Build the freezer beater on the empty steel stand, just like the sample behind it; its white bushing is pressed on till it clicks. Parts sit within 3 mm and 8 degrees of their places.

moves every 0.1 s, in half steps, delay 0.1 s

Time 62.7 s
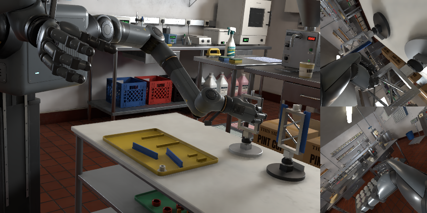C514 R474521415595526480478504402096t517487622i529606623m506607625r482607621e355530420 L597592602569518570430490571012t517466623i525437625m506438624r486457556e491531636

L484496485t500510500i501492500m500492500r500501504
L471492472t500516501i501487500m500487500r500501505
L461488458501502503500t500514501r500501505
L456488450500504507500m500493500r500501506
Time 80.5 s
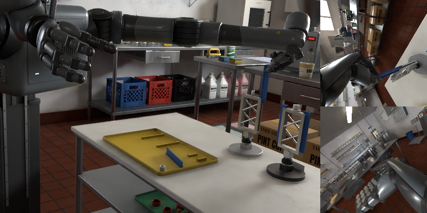C514 R474521415595526480478504402096t517487622i529606623m506607625r482607621e355530420 L602549601444568548425483436000t525462624i524446623m506467578r488467568e522520577

L499548502
L497548501500502500500
L498546499
L498546499
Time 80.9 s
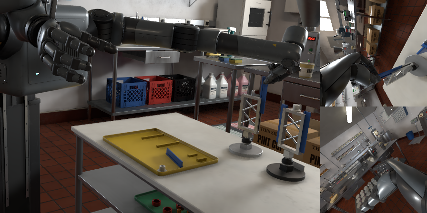C514 R474521415595526480478504402096t517487622i529606623m506607625r482607621e355530420 L602559601444567549424483437000t525462624i524446623m506467578r488467568e521525581

L499548497
L499548497
L498546499501502498500
L499542502
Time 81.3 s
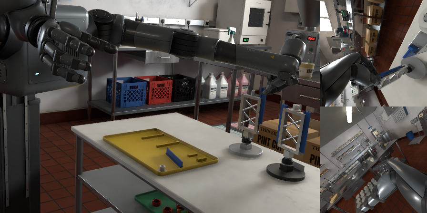C514 R474521415595526480478504402096t517487622i529606623m506607625r482607621e355530420 L602568600445567549424483437000t525462624i524446623m506467578r488467568e521528580

L499536502
L500526500
L499514497
L500504500
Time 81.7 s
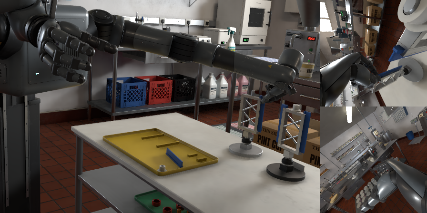C514 R474521415595526480478504402096t517487622i529606623m506607625r482607621e355530420 L602575600445567550424484437000t525462624i524446623m506467578r488467568e521532580

L499502502t499498500m500499498
Lt498496499i499507497
Lt497494498m500499498
Lt498490497m500499498
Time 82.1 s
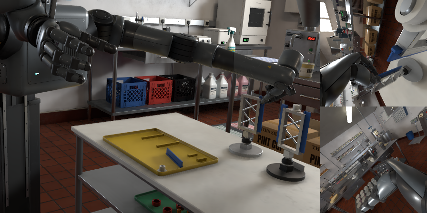C514 R474521415595526480478504402096t517487622i529606623m506607625r482607621e355530420 L602575600445568550424484437000t524464624i524447622m506466576r488467568e521532580

Lt499489496m500499498
Lt500503499i500497500m500499498
Lt503503499m500499498
Lt505503498i500497500
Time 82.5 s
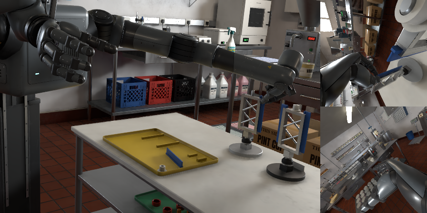C514 R474521415595526480478504402096t517487622i529606623m506607625r482607621e355530420 L602576600445568549424484437000t523465623i524445622m506464573r488467568e521532580

Lt505506499i500497500
Lt500510501i500497500
Lt497508502i500495501
Li501494502
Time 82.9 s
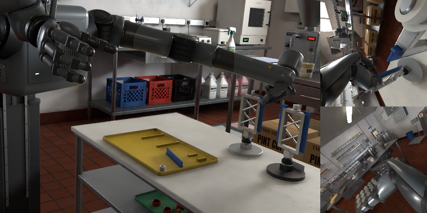C514 R474521415595526480478504402096t517487622i529606623m506607625r482607621e355530420 L602576601445568549424484437004t526473624i525441622m506464573r488467568e521532580

Li501493502
Li501494501
Li500495501
hold
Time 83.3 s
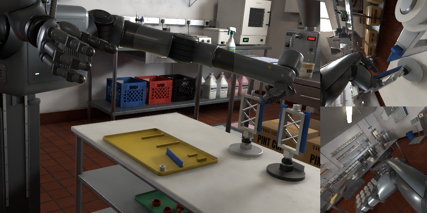C514 R474521415595526480478504402096t517487622i529606623m506607625r482607621e355530420 L602576601445568549424484437010t524475624i525433624m506464573r488467568e521532580

hold
L500474500
L500450500e501472517
L500436500500502500500
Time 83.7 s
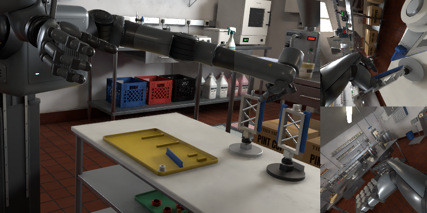C514 R474521415595526480478504402096t517487622i529606623m506607625r482607621e355530420 L602570600445568550424484437010t524475624i525432625m506464573r488467568e521530582

L497438498
L485448493500502500500
L467466488498504499500
L444502483496506495500
